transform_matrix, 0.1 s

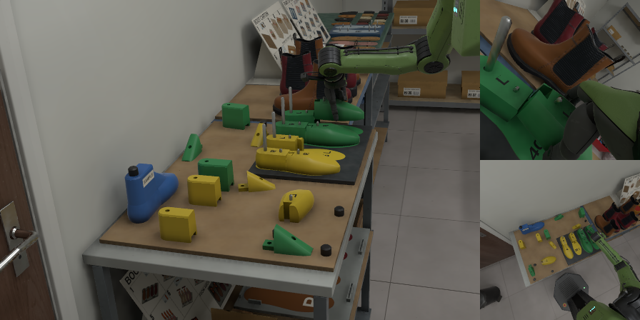R 361 -493 84, -15 0 -99, -10 -100 2, 76, tips 15 3 125, 24 93 126, 6 95 125, -10 43 56. Base. Camera 460 1337 746, 11 -91 -41, -99 -9 -7
matrix: 0.984 -0.096 -0.150 0.361 -0.098 -0.995 -0.001 -0.493 -0.149 0.016 -0.989 0.084; gripper: 0.076; thumb: 0.015 0.003 0.125; index: 0.024 0.093 0.126; middle: 0.006 0.095 0.125; ring: -0.010 0.043 0.056
base: 0.000 0.000 0.000

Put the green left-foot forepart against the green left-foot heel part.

matrix: 0.984 -0.096 -0.150 0.361 -0.098 -0.995 -0.003 -0.492 -0.149 0.018 -0.989 0.083; gripper: 0.061; thumb: 0.018 0.052 0.115; index: 0.022 0.066 0.124; middle: 0.006 0.068 0.122
